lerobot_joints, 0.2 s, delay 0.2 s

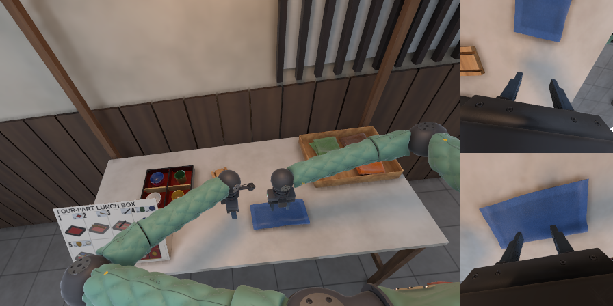R joints 78 8 -105 100 -106 76 -85, 595 203 880, -1 0 -100, 0 -100 0, 56. L joints 59 74 -81 123 71 -78 -39, 581 405 927, 1 0 -100, -100 0 -1, 55. Torso joints 798. Base. Camera 46 353 1878, 67 4 -74, -6 -99 -10
{"right_j1.pos": 77.7, "right_j2.pos": 8.4, "right_j3.pos": -104.9, "right_j4.pos": 100.2, "right_j5.pos": -105.6, "right_j6.pos": 75.6, "right_j7.pos": -84.6, "right_grip.pos": 50, "left_j1.pos": 59.3, "left_j2.pos": 73.7, "left_j3.pos": -80.5, "left_j4.pos": 123.0, "left_j5.pos": 70.8, "left_j6.pos": -77.8, "left_j7.pos": -39.0, "left_grip.pos": 50, "t1.pos": 798.1, "forward.pos": 0.0, "left.pos": 0.0, "turn_left.pos": 0.0}

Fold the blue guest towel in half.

{"right_j1.pos": 75.4, "right_j2.pos": 7.0, "right_j3.pos": -106.8, "right_j4.pos": 96.3, "right_j5.pos": -107.4, "right_j6.pos": 73.8, "right_j7.pos": -87.0, "right_grip.pos": 50, "left_j1.pos": 59.3, "left_j2.pos": 73.7, "left_j3.pos": -80.5, "left_j4.pos": 123.0, "left_j5.pos": 70.8, "left_j6.pos": -77.8, "left_j7.pos": -39.0, "left_grip.pos": 50, "t1.pos": 798.1, "forward.pos": 0.0, "left.pos": 0.0, "turn_left.pos": 0.0}
